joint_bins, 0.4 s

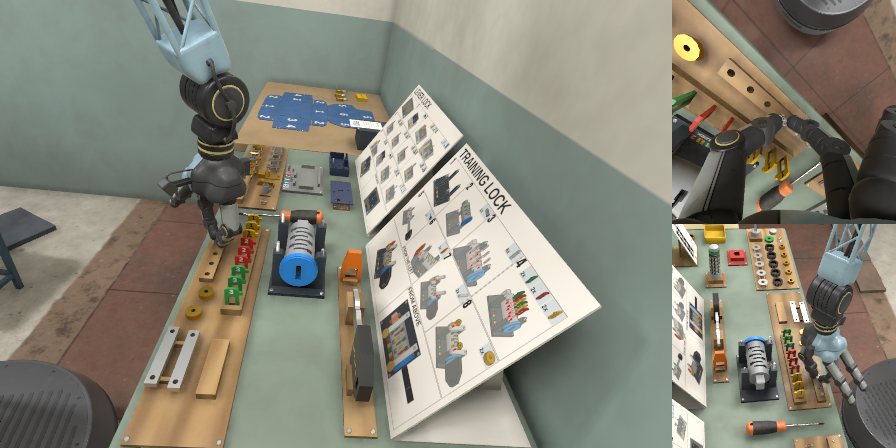R joints 11 39 23 122 -27 25 -90, 588 89 37, -3 5 -100, -52 85 6, 4, tips 0 -14 177, 30 125 157, 0 14 180, -30 125 157. Torso joints 518. Camera 637 -550 487, 24 80 -54, 97 -21 12

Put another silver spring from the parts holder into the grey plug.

130 126 130 128 129 130 127 0 128 133 126 128 119 135 128 121 125 128 119 134 128
